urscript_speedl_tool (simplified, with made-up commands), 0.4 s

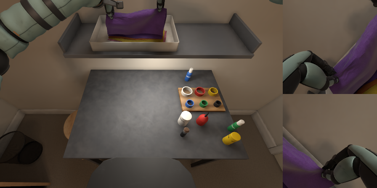R 71 219 554, 1 95 33, 3 -33 94, 0, tips 13 34 104, 18 43 105, 3 41 104. L -117 239 536, 1 95 33, -4 33 -94, 0, tips 15 -34 104, 18 -44 105, 6 -46 106. Base. Head 0 52. Camera 691, 0 82 57, 100 0 0

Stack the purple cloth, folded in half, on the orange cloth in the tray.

right: speedl(in_tool([-0.001, -0.014, 0.012, 0.00, 0.00, 0.00]), a=5)
right: rq_move(255)
right: set_thumb([0.000, 0.000, 0.000])
right: set_index([0.000, 0.000, 0.000])
right: set_middle([0.000, 0.000, 0.000])
left: speedl(in_tool([0.002, 0.009, 0.015, 0.00, 0.00, 0.00]), a=5)
left: rq_move(255)
left: set_thumb([0.000, 0.000, 0.000])
left: set_index([0.000, 0.000, 0.000])
left: set_middle([0.000, 0.000, 0.000])
set_base([0.000, 0.000, 0.000])
set_head([0.00, 0.00])
